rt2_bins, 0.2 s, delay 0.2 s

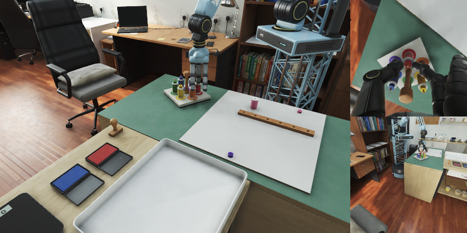R 638 139 889, -3 -4 -100, 29 95 -4, 20, tips 0 -25 176, 30 113 167, 0 19 178, -30 111 167. Base. Camera 1014 1182 1390, -19 -81 -56, -97 24 -2

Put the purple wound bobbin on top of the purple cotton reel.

0 130 150 150 128 128 134 175 128 124 128 128 128 128 128 133 128 128 132 125 128 128 128
